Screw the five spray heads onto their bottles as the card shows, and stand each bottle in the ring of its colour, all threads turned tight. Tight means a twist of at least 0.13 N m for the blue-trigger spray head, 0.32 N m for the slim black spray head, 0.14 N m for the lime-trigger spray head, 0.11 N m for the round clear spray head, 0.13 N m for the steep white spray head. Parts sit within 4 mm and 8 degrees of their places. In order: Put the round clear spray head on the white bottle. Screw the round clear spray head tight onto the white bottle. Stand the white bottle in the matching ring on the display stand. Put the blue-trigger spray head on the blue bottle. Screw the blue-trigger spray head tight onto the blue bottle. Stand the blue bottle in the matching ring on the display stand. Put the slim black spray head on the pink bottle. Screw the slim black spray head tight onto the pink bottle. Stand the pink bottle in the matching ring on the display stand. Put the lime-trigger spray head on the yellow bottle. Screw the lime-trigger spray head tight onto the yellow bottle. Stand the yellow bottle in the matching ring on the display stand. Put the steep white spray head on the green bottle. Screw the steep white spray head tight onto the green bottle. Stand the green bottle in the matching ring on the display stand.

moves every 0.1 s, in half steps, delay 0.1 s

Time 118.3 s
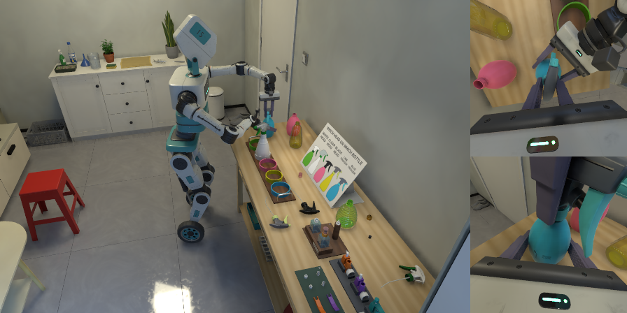C535 R552798764557556561573500432088e485745655 L548773759500600500400499493031e504711820

L502500499501608497500
L502500499501608497500
L502500499499608498500
L502500499499608498500
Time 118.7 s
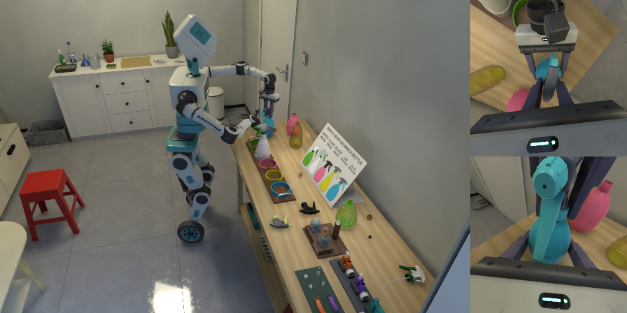C535 R552798764557556561573499432088e485745655 L548773759500600500427499568031e504711820

L502500499499608498500
L502500499499610498500
L502500499499606498500
L500500500499586498500
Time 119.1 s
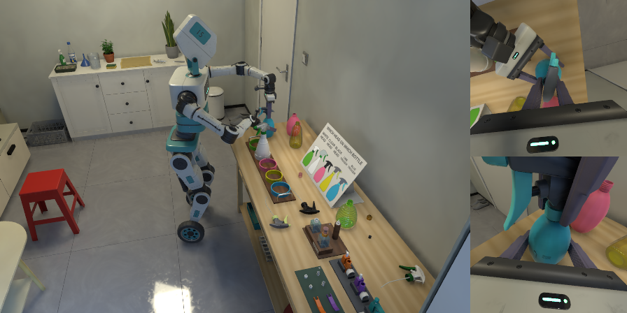C535 R552798764557556560573499432088e485745655 L548773759500600501499499600031e504711820

L500500500499564498500
L500500500500556500500
L500500500500550500500
L500500500500532500500
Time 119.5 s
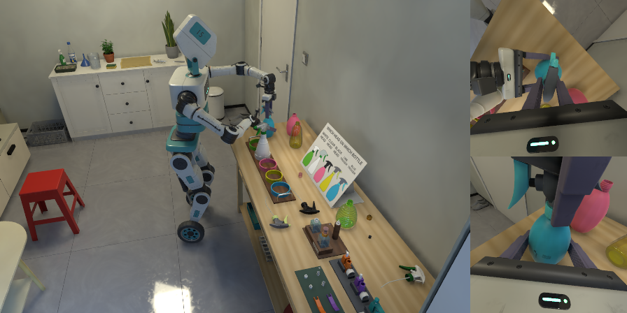C535 R552798764557556560573500431088e485746655 L548773759500600500551500586031e504712820

hold
R500500500497496499504
hold
hold
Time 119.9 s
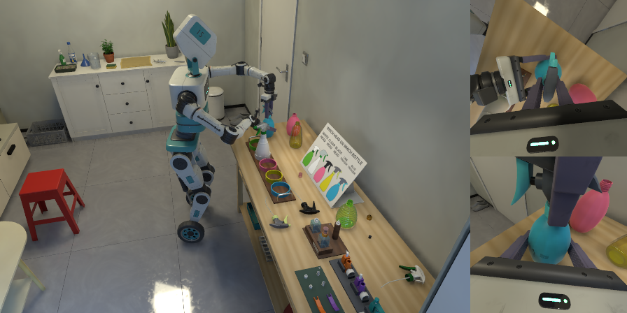C535 R552798763557556560572500431087e484746655 L548773759501600499561500579031e504712821

R498500501
hold
hold
hold
L500500500502504499510
L500500500502504499509
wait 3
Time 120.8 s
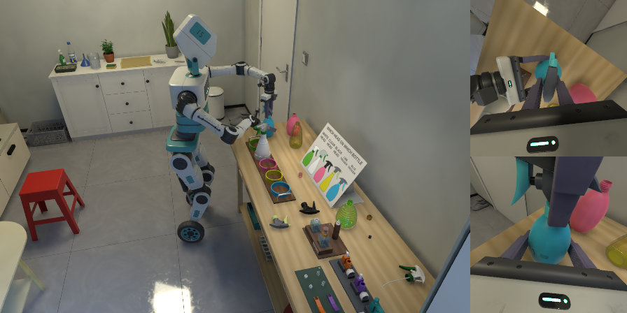C535 R552798764557556561573500432086e484746655 L548773759501600499562500578040e504712821

hold
L500500500500476500500
L500500500500434500500
L500500500500404500500
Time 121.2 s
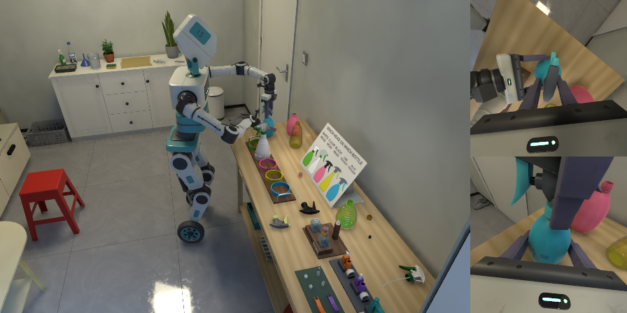C535 R552798764556556561574499432086e485745655 L548773759501600500551500586039e504712820

L500500500500396500500
L498500501498394501500
L498500501498394501500
L500500500500394500500
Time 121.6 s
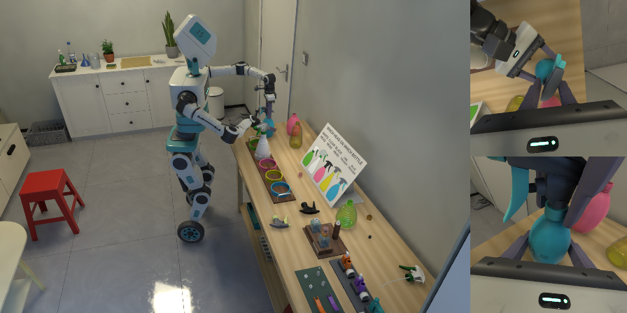C535 R552798763557556561574499432086e485745655 L548773759501600500475500597040e504712820

L499500498500394500500e499490498
L499500498499418498516
L500500500499460498500
hold
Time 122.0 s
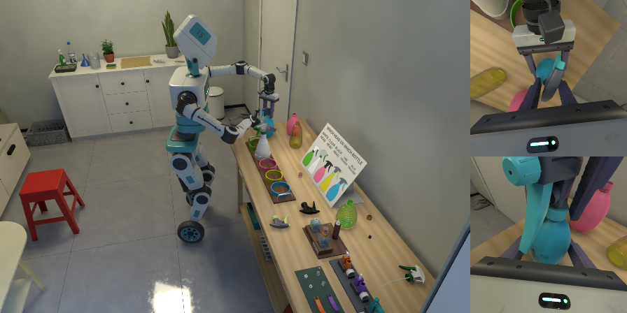C535 R552798763556556561573500432086e485745655 L548773759501600500421501561040e504710820

hold
hold
hold
L500484500
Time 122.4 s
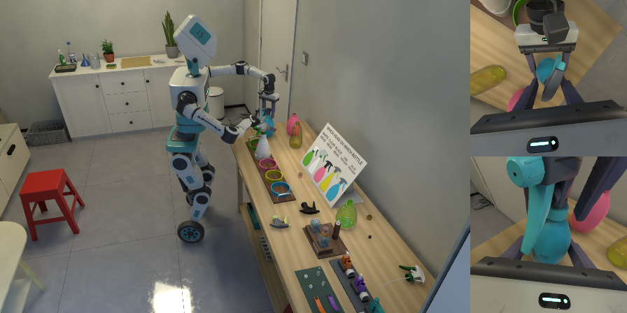C535 R552798764556556561573499432086e485745655 L548774759501600500420501560056e504710820

L500458500
L500434500
L500418500
L500422500
